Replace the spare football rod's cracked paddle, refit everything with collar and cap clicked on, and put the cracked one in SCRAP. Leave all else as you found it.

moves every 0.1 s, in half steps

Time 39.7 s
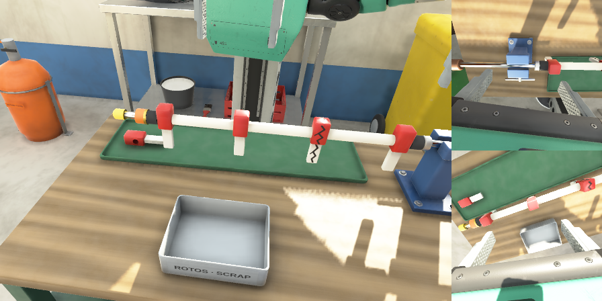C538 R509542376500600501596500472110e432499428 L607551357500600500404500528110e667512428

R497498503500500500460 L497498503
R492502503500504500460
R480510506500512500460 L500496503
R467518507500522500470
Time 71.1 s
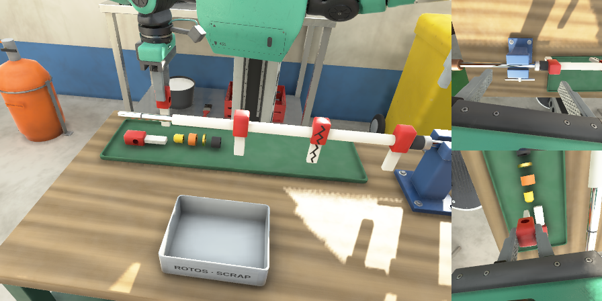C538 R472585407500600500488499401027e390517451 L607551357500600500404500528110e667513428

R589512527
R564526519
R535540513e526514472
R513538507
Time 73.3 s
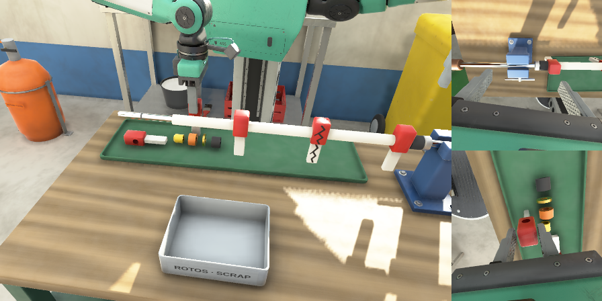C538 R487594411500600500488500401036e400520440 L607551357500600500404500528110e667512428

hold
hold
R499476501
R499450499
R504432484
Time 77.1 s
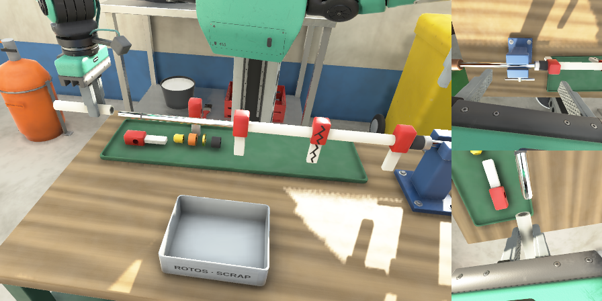C538 R437585389500600500488500401020e380522462 L607551358500600500404500528110e667513428

R520496559
R555494564e500490503
R583490550e518480476
R602488529
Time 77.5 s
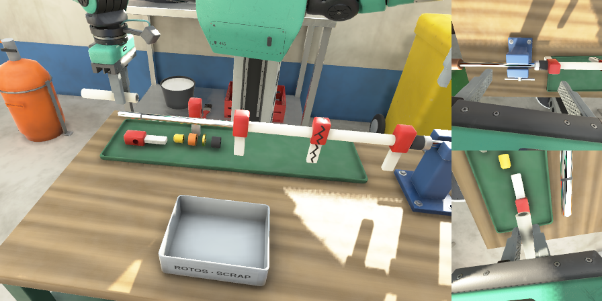C538 R450583400500600499488499401020e380520464 L607551358500600500404500528110e667512428

R607488517
R607488514
R606488516
R609486516e567480434
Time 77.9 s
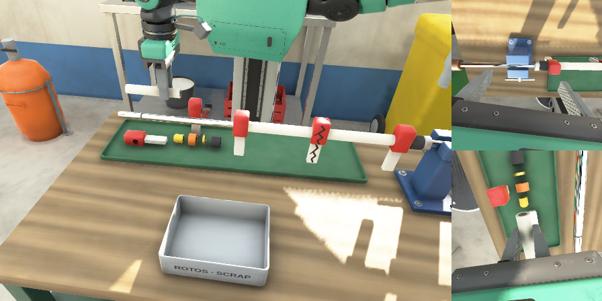C538 R474581402499600500488500401020e391517449 L607551357500600500404500528110e667513428

R606486516e571478438
R607488514e579482438
R607490514e581486442
R605494514e582490447
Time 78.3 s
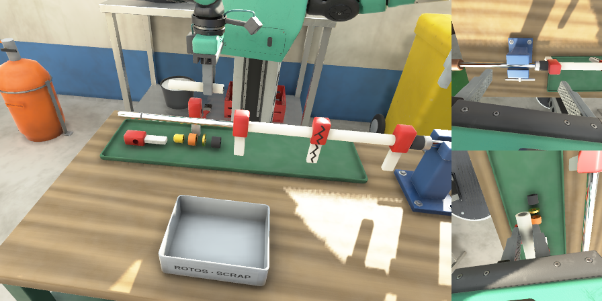C538 R499579405499600500488500401020e408512436 L607551357500600500404500528110e667512428

R599512514e582502449
R589534513e578516454
R565560512e561532462
R538578507e540542472
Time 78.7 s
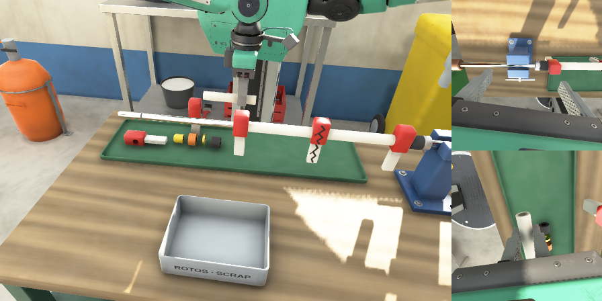C538 R516589407499600500488500401020e425514425 L607551357500600500404500528110e667512428

R517586503e520548480
R506586503e513550484
R500578503e509546489
R497572503
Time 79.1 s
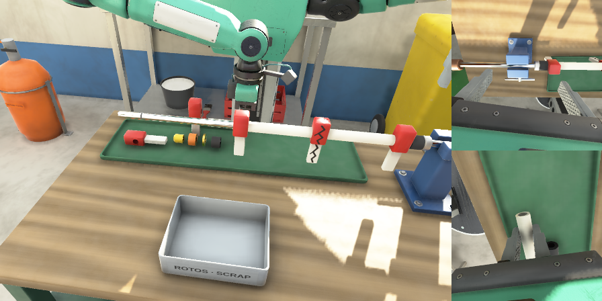C538 R518608407500600500488500401020e429525421 L607551357500600500404500528110e667512428

R497554503
R499530501
R499514501
hold
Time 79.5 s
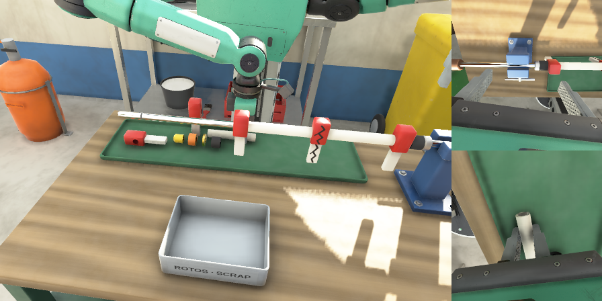C538 R518614407500600500488500401020e430530421 L607551358500600500404500528110e667512428

hold
hold
R500500503500500500512
hold
hold
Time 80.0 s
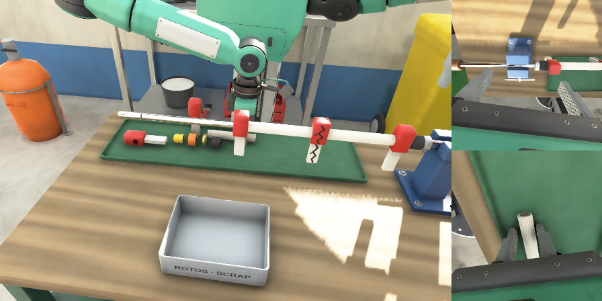C538 R518614407500600500488500401032e430530421 L607551357500600500404500528110e667512428

R499498501
hold
hold
hold
hold
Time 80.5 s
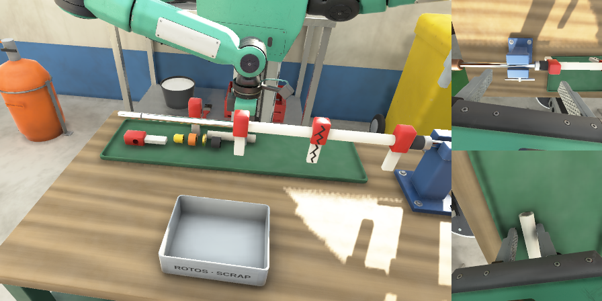C538 R518614407500600500488500401032e430530421 L607551357500600500404500528110e667512428

R499474501500500500507
R497446500
R493424493
R483410483
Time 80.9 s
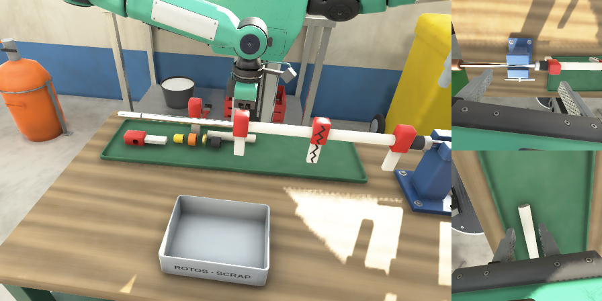C538 R517601405500600500488500401039e428524422 L607551357500600500404500528110e667512428

R470410465
R461418449
R455428440
R451434436e477474517
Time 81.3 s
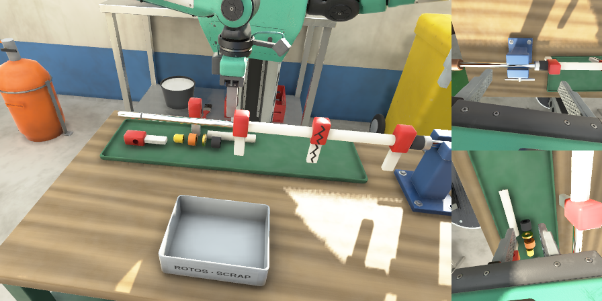C538 R508584394500600500488500401039e422516426 L607551357500600500404500528110e667512428

R451438433e482476516
R459444436e490482510
R479462445
R504484456
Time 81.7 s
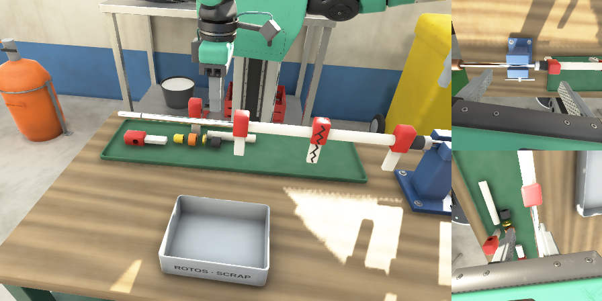C538 R501574380500600500488500401039e420512428 L607551358500600500404500528110e667512428

R534510469
R552526482
R551530492
R541526496
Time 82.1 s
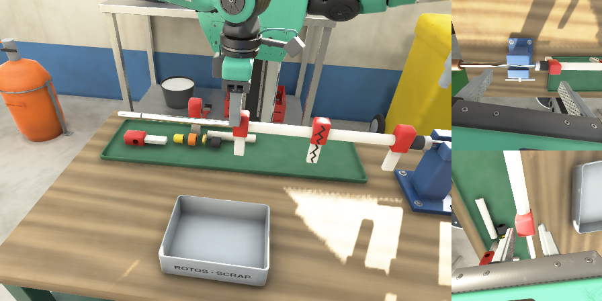C538 R511580376500600501488501401039e430515423 L607551357500600500404500528110e667512428

R521514501
R506502503
hold
hold
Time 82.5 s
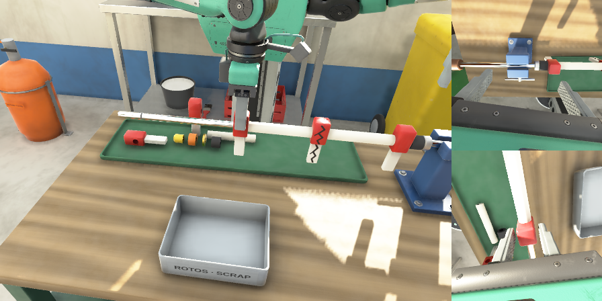C538 R513581376500600500488500401039e432516422 L607551357500600500404500528110e667512428

R499498501499500499461
hold
hold
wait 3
R475498506
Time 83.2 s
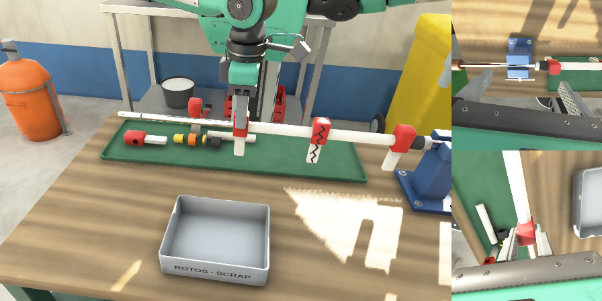C538 R513581375500600500488500401027e432516422 L607551357500600500404500528110e667512428

R448498510
R421498511
R404498511
R397498512e424500539
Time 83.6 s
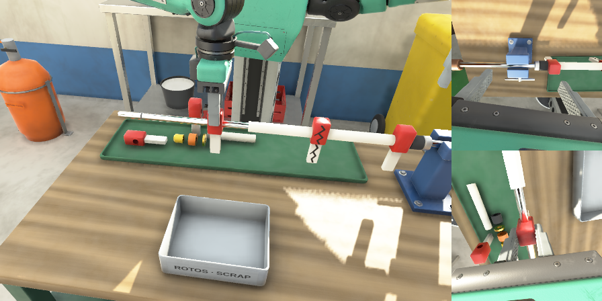C538 R498581377501600499488499401027e418516428 L607551357500600500404500528110e667512428

R392498514e425502544
R392498514501500501500e426504548
R392500514e431508549
R395498514e432508554
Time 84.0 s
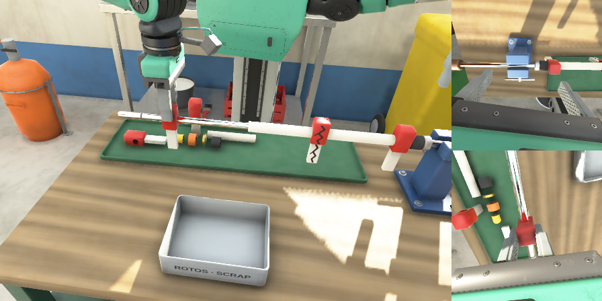C538 R474581380500600500488500401027e401517439 L607551357500600500404500528110e667512428

R392498514e436508555
R392498514e440510556
R394500515e448510555
R407500517e455506554
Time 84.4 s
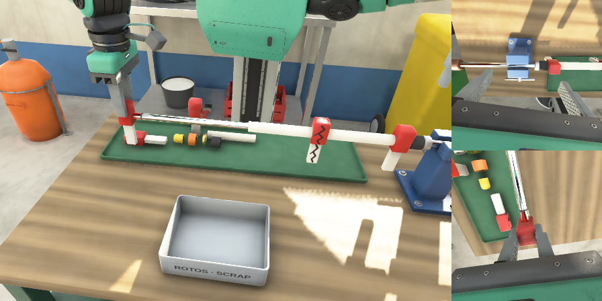C538 R451581383500600500488500401027e388519453 L607551357500600500404500528110e667512428

R425500524
R459498541
R496498555
R534500554
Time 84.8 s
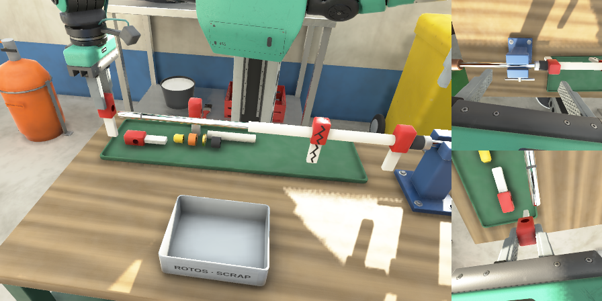C538 R441581391500600500488500401027e381519463 L607551358500600500404500528110e667513428

R565502543
R588504520
R602504503e551488435
R605504495e558488431
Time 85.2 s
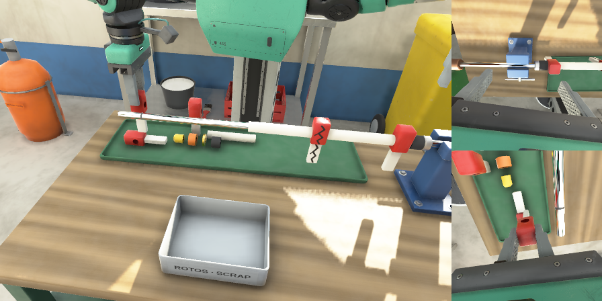C538 R459582396500600500488500401027e387518454 L607551357500600500404500528110e667513428

R606504493e565492429
R605506492e572494431
R606506493
R603504493
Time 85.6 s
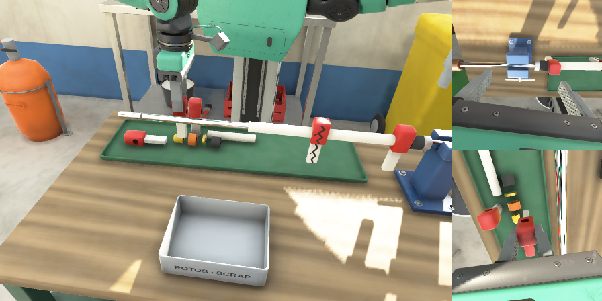C538 R483584394499600500488500401027e402516439 L607551357500600500404500528110e667513428

R603504493
R595506493
R585510495
R557524497
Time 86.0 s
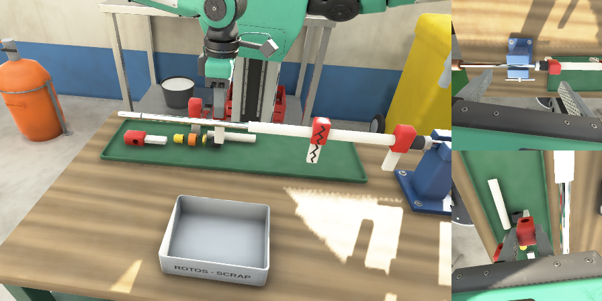C538 R504586391499600501488500401027e419517427 L607551357500600500404500528110e667512428

R531538500
R510538501e513518490
R499526501e504510496
R499514501
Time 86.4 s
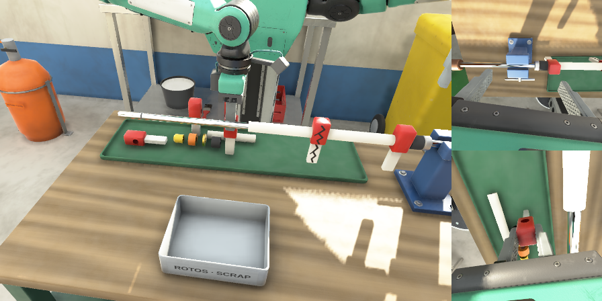C538 R509593391500600500488500401027e423520425 L607551357500600500404500528110e667512428

hold
hold
hold
R500500503499500499510
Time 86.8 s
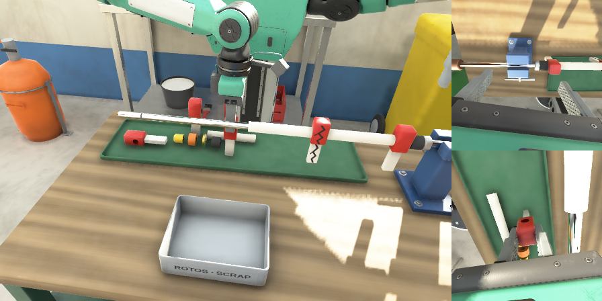C538 R509594391500600500488500401027e423520425 L607551357500600500404500528110e667512428

R500500503499500499509
hold
hold
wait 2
R497474503
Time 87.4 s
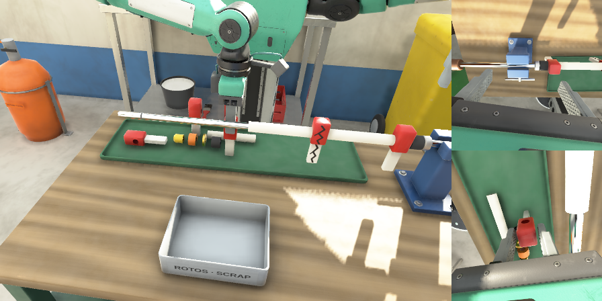C538 R509594391500600500488500401036e423521425 L607551357500600500404500528110e667512428

R499450501
R509432494
R524424485
R547442470
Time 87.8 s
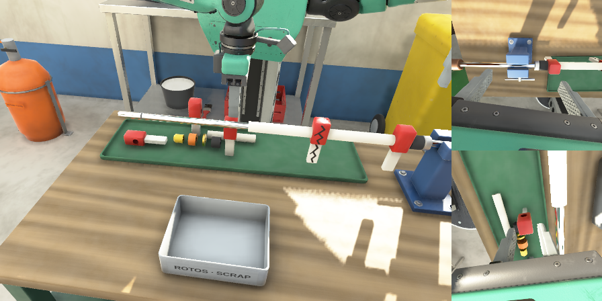C538 R511581389500600500488500401036e425514425 L607551358500600500404500528110e667512428

R565464455
R577484446
R579496447
R576516458
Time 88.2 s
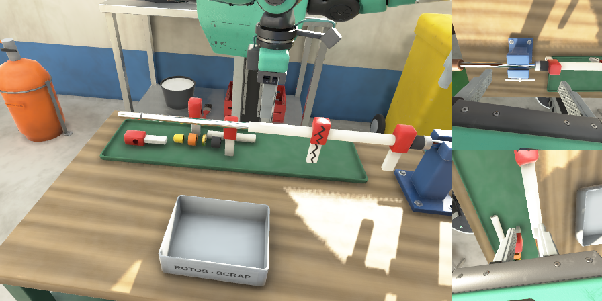C538 R527576377500600501488501401036e444514419 L607551357500600500404500528110e667512428

R568532472
R550536485
R534534494
R517520500
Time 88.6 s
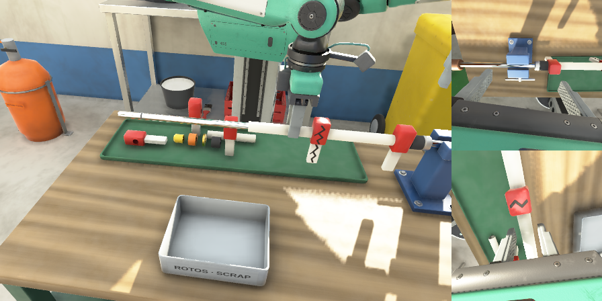C538 R539584372500600500488500401036e457519416 L607551357500600500404500528110e667512428

hold
hold
hold
R497498503500500500464
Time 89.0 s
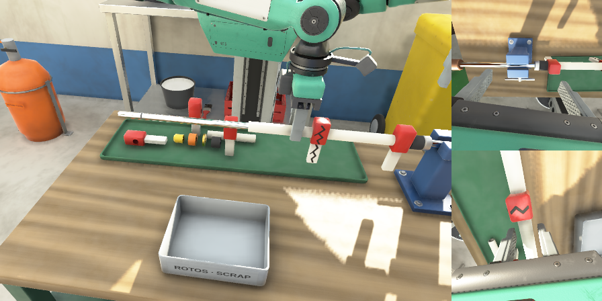C538 R540584372500600500488500401036e457520416 L607551357500600500404500528110e667512428

hold
hold
hold
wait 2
R475498506
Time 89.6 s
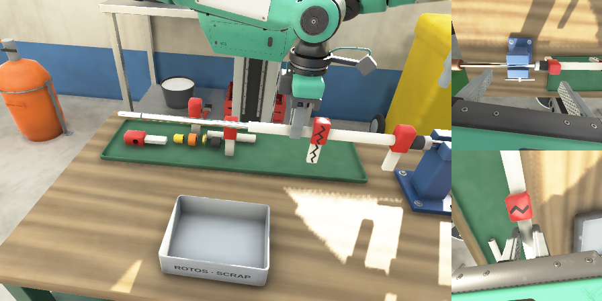C538 R540584372500600500488500401020e457520416 L607551357500600500404500528110e667512428

R448498507
R419498510e429490511
R402498512
R392498514
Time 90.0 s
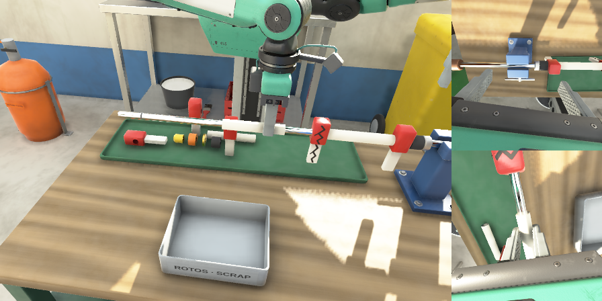C538 R524584374500600500488500401020e442518419 L607551357500600500404500528110e667512428

R392498514
R390500514
R391500512
R390498514
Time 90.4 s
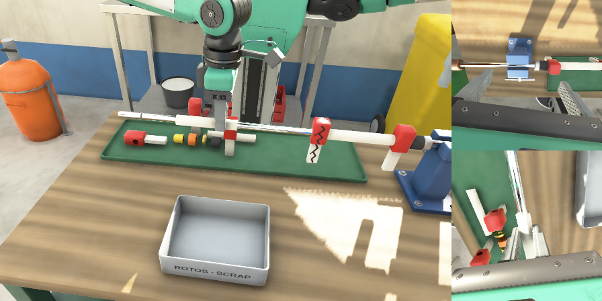C538 R500584377500600500488500401020e421518426 L607551357500600500404500528110e667512428

R390500514
R391500512e423500548
R392500514
R392500514
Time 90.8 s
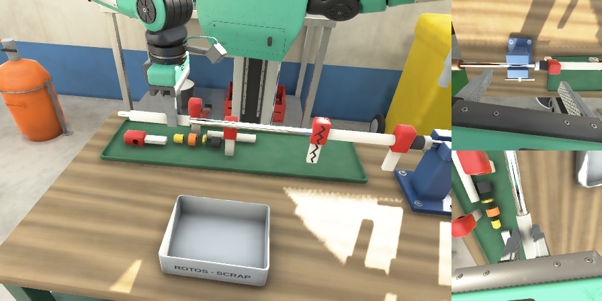C538 R476584380500600500488500401020e403518438 L607551357500600500404500528110e667512428

R391500512
R390500514
R392500514
R395500514e452504556
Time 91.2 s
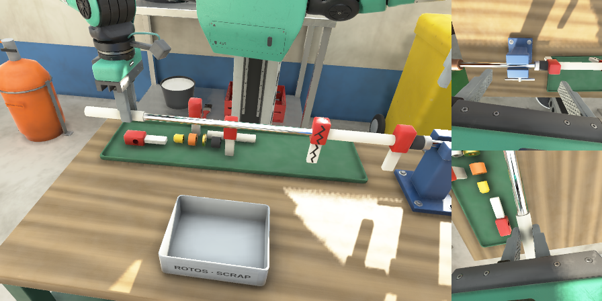C538 R453584383500600500488500401020e389520451 L607551357500600500404500528110e667512428

R401500514
R426500525
R457500539
R497498554
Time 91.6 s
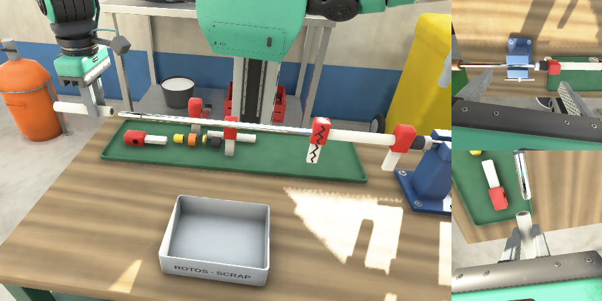C538 R436585388500600500488500401020e380521463 L607551357500600500404500528110e667513428

R532496561
R569498547
R592500524e531486455
R605500509e547482437
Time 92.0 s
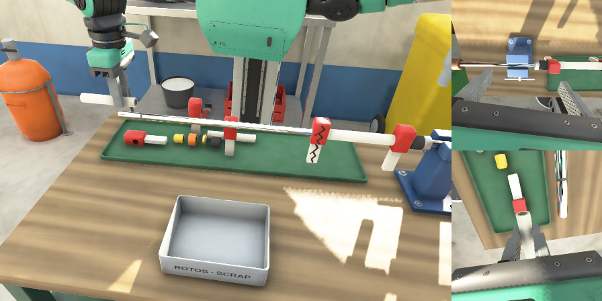C538 R450585398500600500488500401020e382520461 L607551358500600500404500528110e667513428

R607498500e557486429
R609498502
R607498500
R607498500
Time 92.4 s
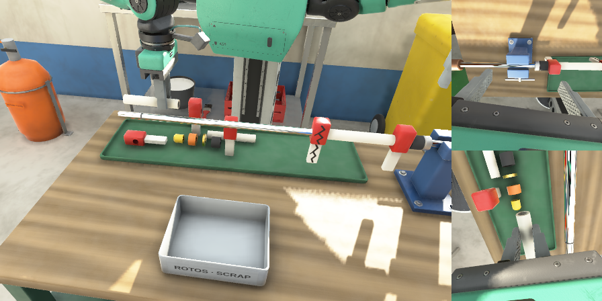C538 R474585397500600500488500401020e395517446 L607551357500600500404500528110e667513428

R606498499
R607498500e581492439
R607498500e585492444
R606498499e585496449
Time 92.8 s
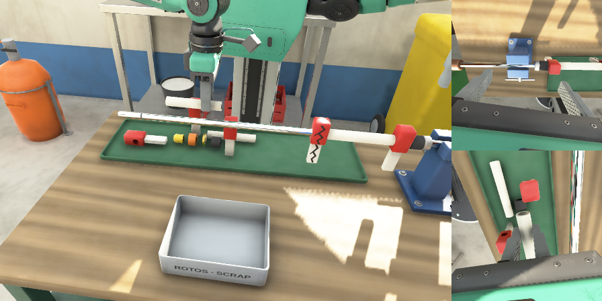C538 R498585396500600500488500401020e413515432 L607551357500600500404500528110e667512428

R607500500e591500452
R607500500
R605500500
R605500500
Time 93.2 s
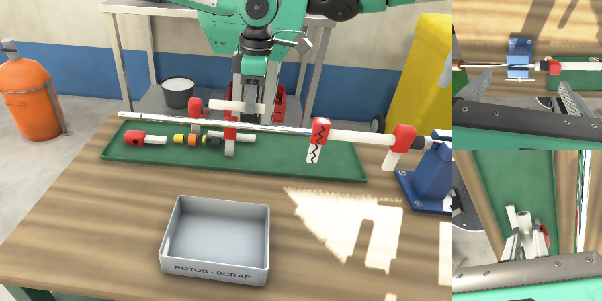C538 R522585395500600501488501401020e434515422 L607551357500600500404500528110e667512428

R598506499
R576530500
R549554502
R524574501
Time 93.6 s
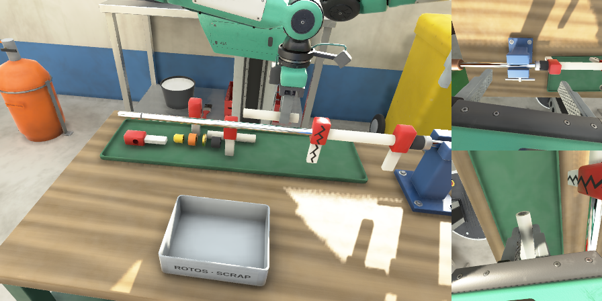C538 R540592395500600501488500401020e450520417 L607551357500600500404500528110e667512428

R506580500
R499578501
R497570503
R499550501
